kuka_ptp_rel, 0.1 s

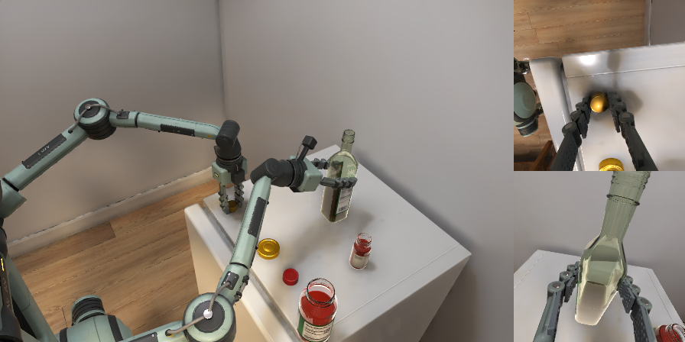R joints 92 16 -80 60 -147 57 60, 897 -80 158, 92 -5 -39, -6 -100 0, 61. L joints 108 19 -107 65 -70 87 140, 660 89 21, 0 0 -100, 99 11 0, 31. Torso joints 269. Camera 317 -608 832, 39 64 -66, 85 -52 0

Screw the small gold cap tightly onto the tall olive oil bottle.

R: PTP_REL {A1 0.16, A2 0.04, A3 0.07, A4 0.12, A5 0.11, A6 0.17, A7 -0.09}
R: GRIP(48.0)
L: PTP_REL {A1 0.45, A2 0.16, A3 0.21, A4 0.20, A5 0.10, A6 0.20, A7 0.09}
L: GRIP(18.6)
